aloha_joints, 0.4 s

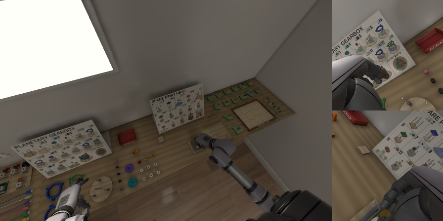R joints -30 24 119 23 -50 -5, 318 -332 104, 0 0 -100, 96 26 0, 12, tips 15 33 124, 22 59 125, 5 62 126, -12 42 56, -28 39 52. L joints -19 19 133 11 -76 13, 369 320 220, 0 0 -100, -100 0 0, 96, tips 15 12 123, 26 -105 124, 5 -106 125, -16 -106 122, -40 -102 103. Torso joints 711. Base. Head -28 58. Camera 221 -32 910, 47 -25 -85, -47 -88 0
[-0.332, 0.336, 2.327, 0.191, -1.328, 0.235, 1.00, 0.015, 0.012, 0.123, 0.026, -0.105, 0.124, 0.005, -0.106, 0.125, -0.016, -0.106, 0.122, -0.040, -0.102, 0.103, -0.531, 0.420, 2.084, 0.405, -0.873, -0.083, 0.13, 0.015, 0.033, 0.124, 0.022, 0.059, 0.125, 0.005, 0.062, 0.126, -0.012, 0.042, 0.056, -0.028, 0.039, 0.052, 0.711, 0.000, 0.000, 0.000, -0.488, 1.013]

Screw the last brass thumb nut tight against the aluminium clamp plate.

[-0.333, 0.340, 2.327, 0.192, -1.327, 0.238, 1.00, 0.015, 0.012, 0.123, 0.026, -0.105, 0.124, 0.005, -0.106, 0.125, -0.016, -0.106, 0.122, -0.040, -0.102, 0.103, -0.353, 0.670, 1.963, 1.162, -1.159, -1.020, 0.20, 0.015, 0.030, 0.124, 0.022, 0.063, 0.125, 0.005, 0.065, 0.126, -0.012, 0.041, 0.056, -0.028, 0.039, 0.052, 0.711, 0.000, 0.000, 0.000, -0.487, 1.013]
